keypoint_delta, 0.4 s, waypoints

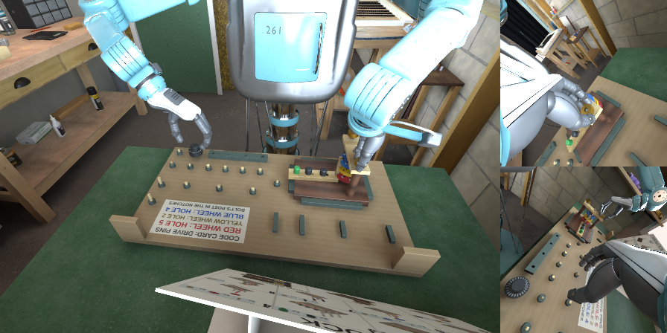R -157 365 515, 0 100 0, 95 0 -31, 52, tips 15 13 124, 24 80 125, 7 80 125. L 231 358 412, 0 100 -1, -44 -1 -90, 19, tips 16 -30 124, 25 -64 126, 6 -65 126. Base. Camera 1306, -2 66 75, 100 3 0

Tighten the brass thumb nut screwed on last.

R499500500497501501505501498t500499500i500500500m500500500 L499501501529499492471499509t500504500i499496500m500498499 B500499500
